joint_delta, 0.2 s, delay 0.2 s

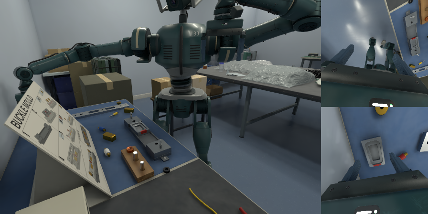R joints 48 84 -63 55 96 -75 -80, 334 -698 863, 1 1 -100, -76 65 0, 82. L joints 111 45 -79 121 -64 104 -99, 332 152 1130, 0 1 -100, 0 -100 -1, 110. Torso joints 397. Base. Camera 980 46 1188, -92 -17 -36, -17 99 -3

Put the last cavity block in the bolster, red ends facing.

R505468428459537560483500 L498501499502498498501500 T502 B500500500
